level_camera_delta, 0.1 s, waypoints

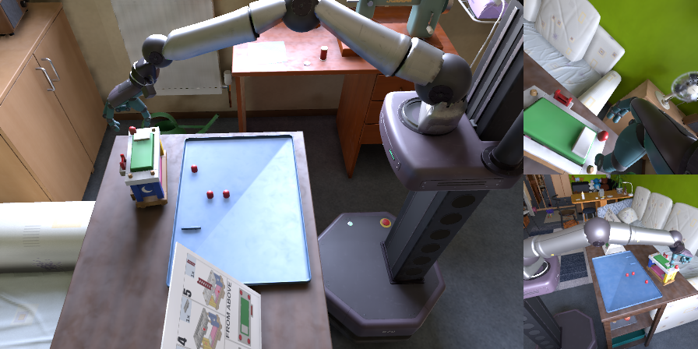R -367 707 761, -4 100 -1, -99 -4 -16, 65, tips 15 3 123, 24 83 126, 6 83 126, -10 40 66, -21 39 60. Base. Camera 872, -1 77 63, 100 1 0

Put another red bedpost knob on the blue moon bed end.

R530469485500501514494t500506501i500501500m500501500r500500500l500500500 B500500500
